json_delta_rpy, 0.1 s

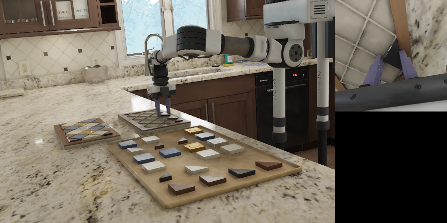R 535 -395 29, 0 1 -100, -100 10 0, 34. Base. Camera 1201 925 348, -45 -87 -21, -88 48 -9

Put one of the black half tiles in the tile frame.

{"arm": {"grip": 0.44}}
